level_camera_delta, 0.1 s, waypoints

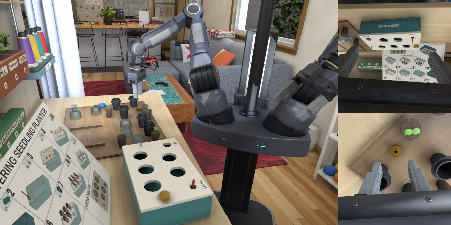R -144 409 1117, 0 100 1, -32 1 -95, 41. L 320 240 587, -68 73 -6, 8 0 -100, 110. Base. Camera 1364, 1 41 91, 100 -2 0

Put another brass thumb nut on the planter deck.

R500519501 L500500499500500500500 B500500500
